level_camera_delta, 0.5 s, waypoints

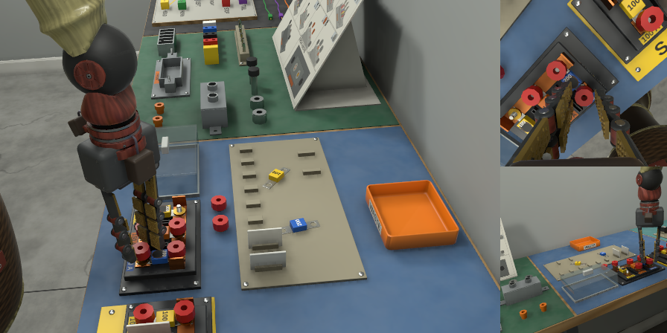R -181 525 572, 0 100 0, -61 0 -79, 31. Camera 583, -2 57 82, 100 4 0

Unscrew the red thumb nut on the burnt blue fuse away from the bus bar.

R499500500500635500500
